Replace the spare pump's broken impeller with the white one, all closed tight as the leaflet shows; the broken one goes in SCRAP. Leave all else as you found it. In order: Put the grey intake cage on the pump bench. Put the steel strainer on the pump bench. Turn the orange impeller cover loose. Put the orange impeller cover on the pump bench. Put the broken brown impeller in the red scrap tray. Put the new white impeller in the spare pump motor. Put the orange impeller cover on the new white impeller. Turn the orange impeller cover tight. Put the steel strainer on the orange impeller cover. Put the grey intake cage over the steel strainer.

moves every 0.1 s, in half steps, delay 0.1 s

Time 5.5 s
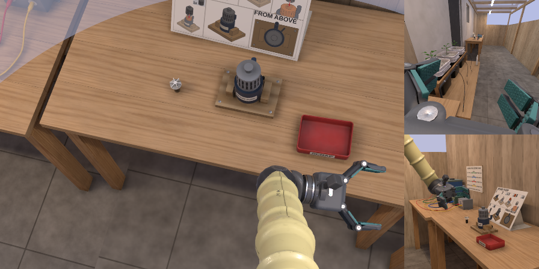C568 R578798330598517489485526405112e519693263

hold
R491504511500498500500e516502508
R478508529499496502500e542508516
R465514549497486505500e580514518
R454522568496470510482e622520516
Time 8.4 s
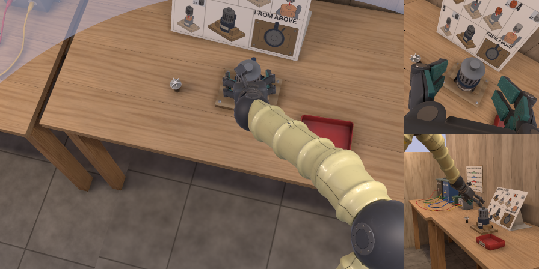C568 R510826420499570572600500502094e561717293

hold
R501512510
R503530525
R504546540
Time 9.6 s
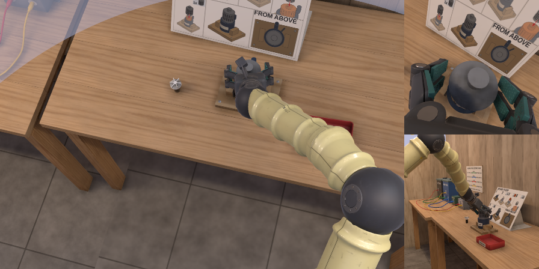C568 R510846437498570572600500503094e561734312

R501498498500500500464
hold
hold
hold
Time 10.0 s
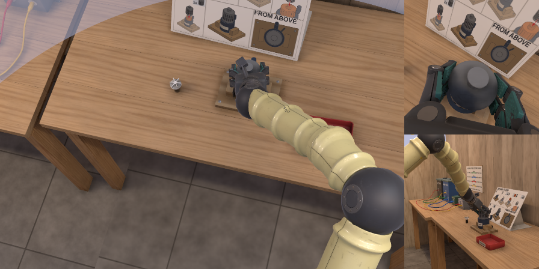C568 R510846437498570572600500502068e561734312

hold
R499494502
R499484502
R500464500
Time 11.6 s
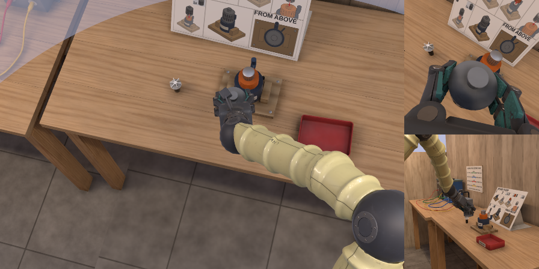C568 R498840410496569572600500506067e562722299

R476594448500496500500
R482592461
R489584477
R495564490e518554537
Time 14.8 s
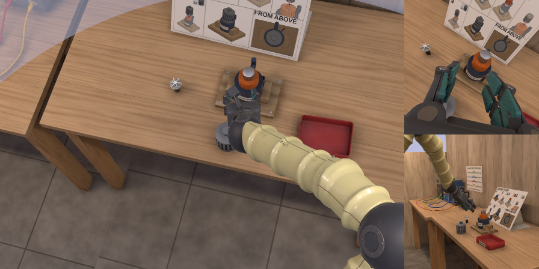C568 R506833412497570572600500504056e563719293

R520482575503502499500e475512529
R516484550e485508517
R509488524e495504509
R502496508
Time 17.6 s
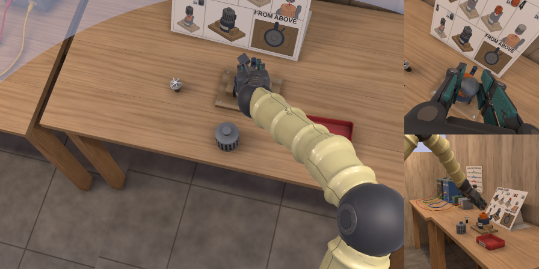C568 R513831429499569572600500502032e557722301

R529552417498504499500
R527564421499504502500
R524572426
R524578430500502500500
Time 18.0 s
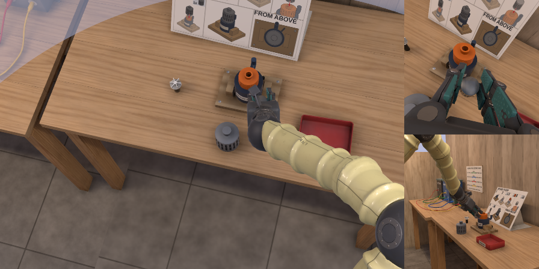C568 R519843411500569572600500500032e572725295

R521584438498504499500e572562509
R518586448e563568515
R511580462500502500500
R506566478
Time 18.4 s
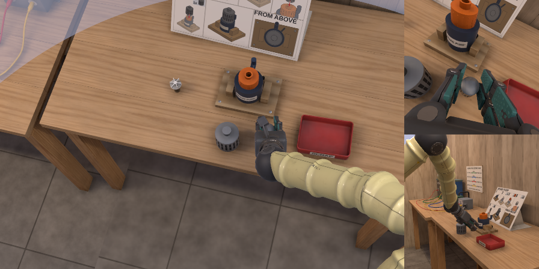C568 R523860399502570572600500498032e588738296

R504546490
R501530498
R500514500
hold
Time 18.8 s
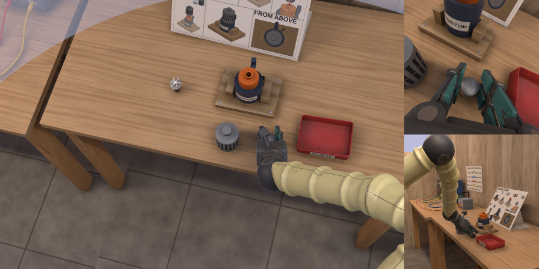C568 R524869397502569572600500498032e593747300

hold
R500500500
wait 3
R499500502500500500518
hold
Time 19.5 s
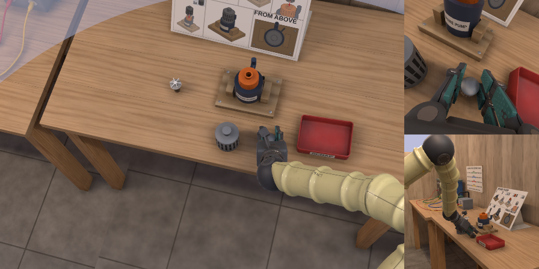C568 R524869397502569572600500498032e593747300

R500500500
hold
R500492496
R499474486499502502500
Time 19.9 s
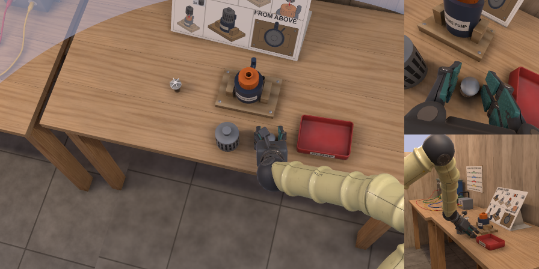C568 R524869397502569572600500498050e593748300

R496456479497512512500
R494450482493534535500
R495454492488556554530e529500468
R495460504486566562500e534516479
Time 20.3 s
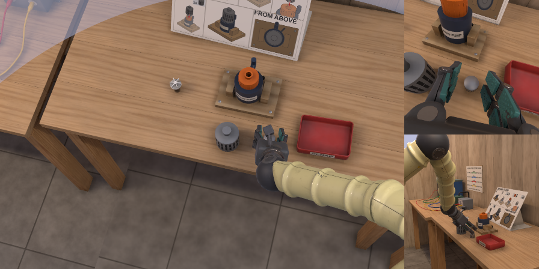C568 R523860393502572569596517480050e594743294

R494468510487570563500
R494472513487572560500
R494474517485574559500
R493474519486574557500e515526507
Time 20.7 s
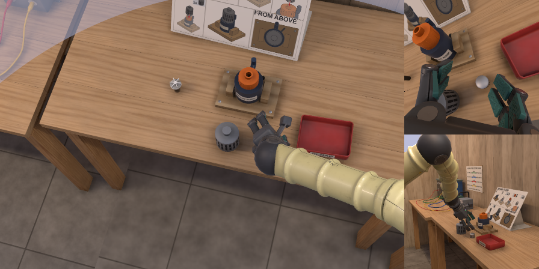C568 R522853395502580560555549433080e600747292

R492478521487576553500e512528512
R493478524486578550500e501520517
R492480525487580548500e495514520
R492480525488580547500e492510521
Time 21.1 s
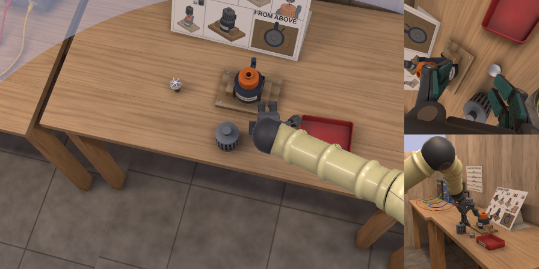C568 R521848400501586550487550414080e602752294

R492482525486582546500e486508522
R493484526486584543500e481504524
R491484527486584538500e475500525
R492484528485584536500e473496526
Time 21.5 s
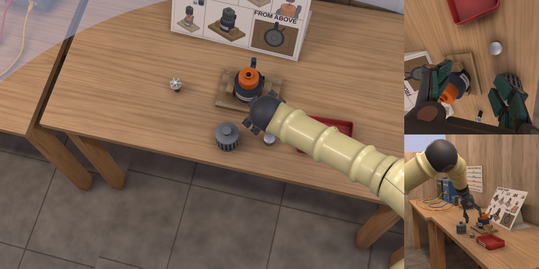C568 R519844406500591541425527440080e599754299

R492484528485586536500e470494526
R492486528486588531500e467492527
R492488528485588528500e462490528
R491488530486590527500e458486526
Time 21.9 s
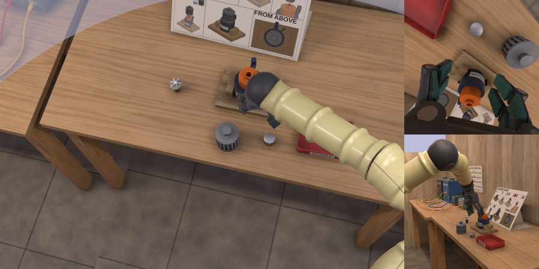C568 R517841412500595530400500499080e593752305

R491488530485590524500e456486527
R491488530485590521500e453488527
R491490530486592519500e450488528
R491492530485592517500e447486529
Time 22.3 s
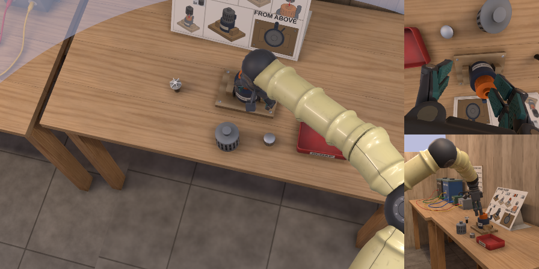C568 R515838418500598519424488564080e583750311

R491490530485592512500e445488529
R491492530485592509500e440490529
R490492531486592508500e436494531
R490492539485592505500e433500536
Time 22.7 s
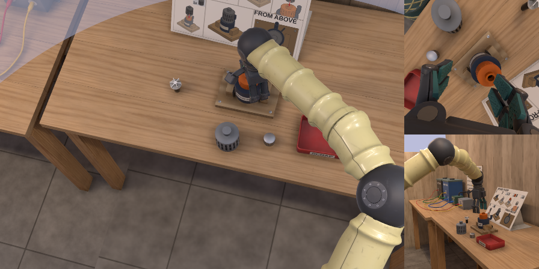C568 R513837425500600507485493599080e571747317

R488496542489578503500e437508539
R487500544495544501500
R491502534498516499500
R496500518
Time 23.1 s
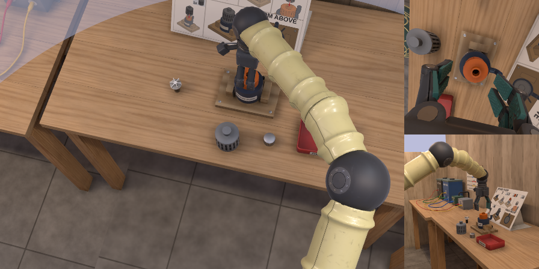C568 R511836434500600500531500595080e558749325

hold
hold
R501500498500500500500
R500508500
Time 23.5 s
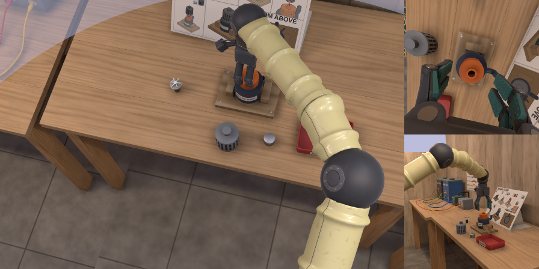C568 R510836435500600500532500595080e555750327

R498524499
R498542499
R498554499e507522511
R498552499e510524511
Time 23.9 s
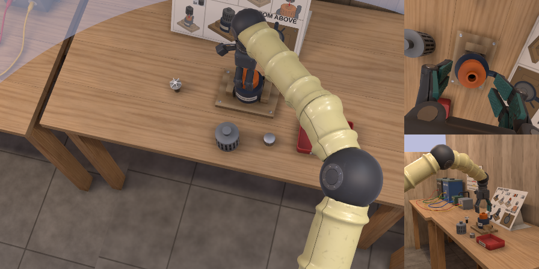C568 R510843435500600500532500595080e555752328

R500540500
R498524499
R498510499
hold
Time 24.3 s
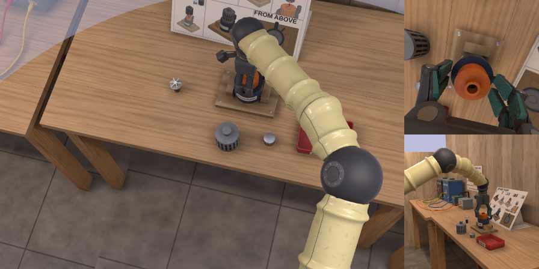C568 R510850435500600500532500595080e556756330

R500500500500500500467
hold
hold
R499500497
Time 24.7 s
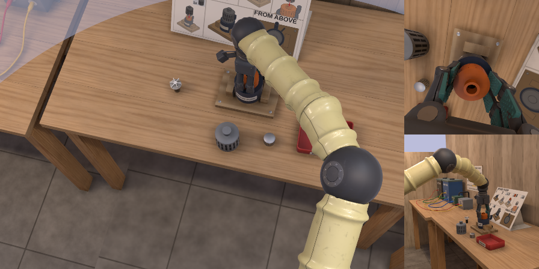C568 R510850435500600500532500595055e556756330

R499500497500498500500
R499500497500464500500
R499500497500422500500e528526503
R499500497500398500500
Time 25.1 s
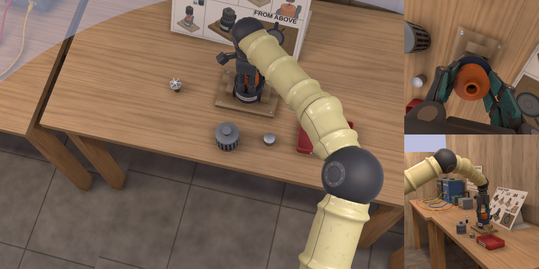C568 R510850435500600500514500599055e557756330

R501500498500394500500e533536504
R499500497500394500500
R501500498500394500500e528534503
R499500497500394500500
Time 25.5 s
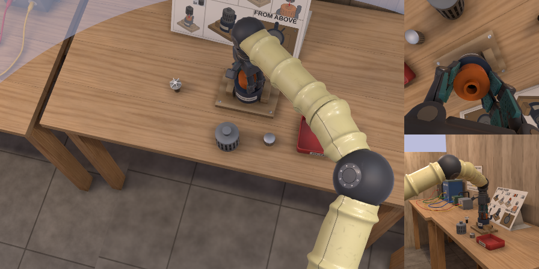C568 R510850435500600500440500580055e564763331

R501502498500394500500e526534504
R501502498500394500500
R501502498500396500500e521534504
R499502497500396500500
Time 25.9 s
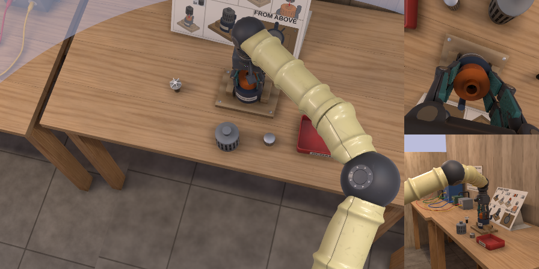C568 R510850435500600500401500513055e568770332

R501502498500394500500e517532503
R499502497500394500500
R501502498500394500500e515528502
R501502498500394500500
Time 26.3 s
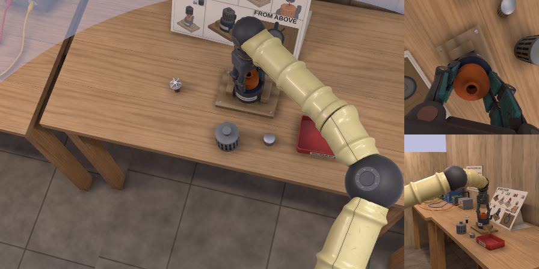C568 R510850435500600500421500439055e572776332

R501502498500394500500e512528503
R499502497500394500500
R499502497500394500500e512524500
R499502497500396500500e511526502
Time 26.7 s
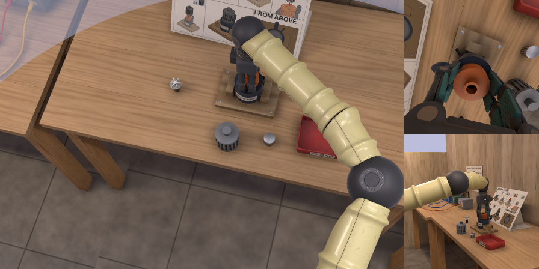C568 R510849435500600500488500401055e574781333

R500502496500396500500e512524500
R500502496500394500500
R500502496500394500500e509522501
R500502496500394500500
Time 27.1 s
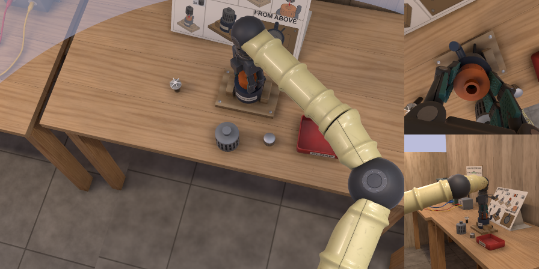C568 R510849435501600500562499422055e575786334

R500502496500394500500e509522501
R500504496500394500500
R502504497499398502500e510522499
R502504497499430502500
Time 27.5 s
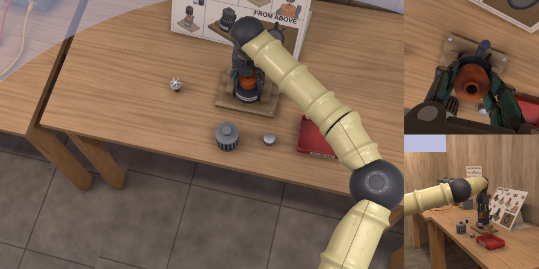C568 R510849435501600500599499489055e576790334

R502504497500472500500
hold
R502504497499498502500
hold
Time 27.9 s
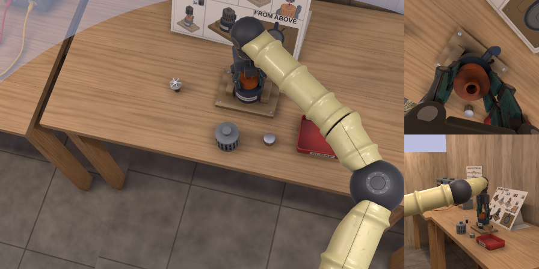C568 R510849435500600501599499511055e577791334

hold
R500500500500500500500
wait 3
R501500498500500500512
hold
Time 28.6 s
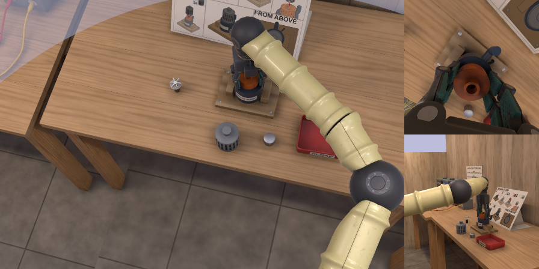C568 R510849435500600501599499511055e577791334

hold
hold
hold
R500500500499526502500
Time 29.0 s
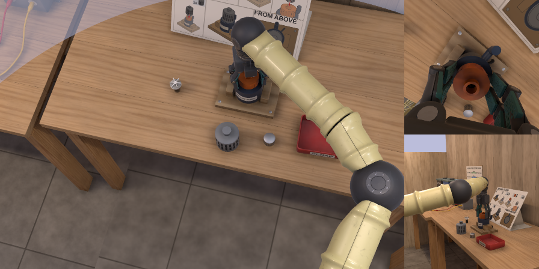C568 R510849435501600501599499511067e577791334

R501502498499568502500e497490501
R501502498500594500500e498490499
R499500497500600500500
R498500499500600500500e496486500
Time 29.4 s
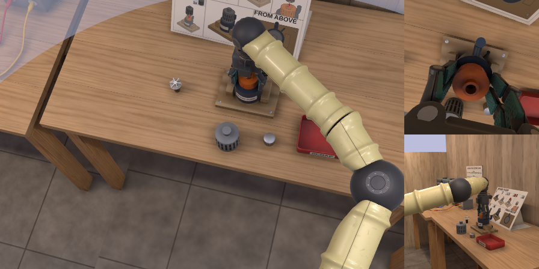C568 R510850435500600500592500460067e577790334

R500498500500600500500
R500500500500600500500e493482500
R500498500500602500500
R498500499499604502500e494482499
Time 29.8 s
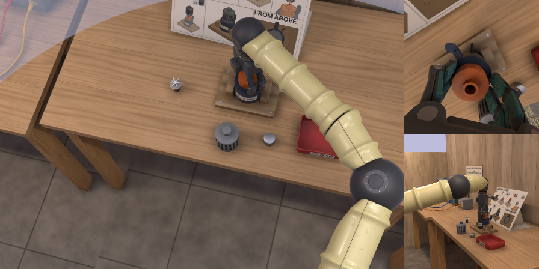C568 R510850435500600500538500408067e576785333

R500498500499606502500e494482499
R500500500500606500500e494484499
R498500499500604500500
R498500499500604500500e489476498
